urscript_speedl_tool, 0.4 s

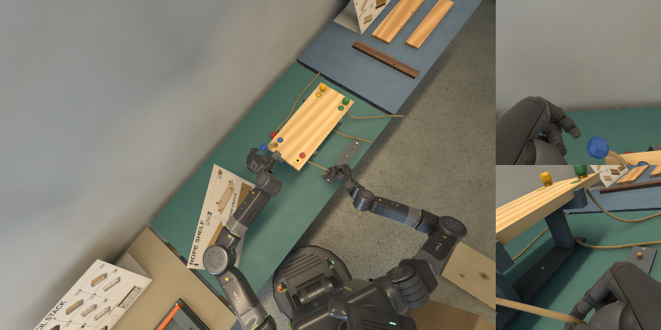R 225 1241 372, -72 60 34, 42 -1 91, 0, tips 16 38 124, 17 48 125, 6 45 62, -10 43 56, -22 42 50. L -70 1038 395, 31 78 54, 87 0 -50, 34, tips 15 -13 125, 15 -80 126, 6 -44 72, -10 -40 63, -22 -39 56. Base. Camera 2162, -12 94 32, 99 13 0

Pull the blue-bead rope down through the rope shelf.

speedl(in_tool([-0.067, 0.004, -0.043, 0.08, -0.09, -0.04]), a=5) # right
rq_move(255) # right
set_thumb([0.000, 0.000, 0.000]) # right
set_index([0.000, 0.000, 0.000]) # right
set_middle([0.000, 0.000, 0.000]) # right
set_ring([0.000, 0.000, 0.000]) # right
set_little([0.000, 0.000, 0.000]) # right
speedl(in_tool([-0.028, 0.001, -0.044, 0.02, 0.24, 0.00]), a=5) # left
rq_move(163) # left
set_thumb([0.000, 0.000, 0.000]) # left
set_index([0.000, 0.000, 0.000]) # left
set_middle([0.000, 0.000, 0.000]) # left
set_ring([0.000, 0.000, 0.005]) # left
set_little([-0.001, -0.003, 0.002]) # left
set_base([0.000, 0.000, 0.000])
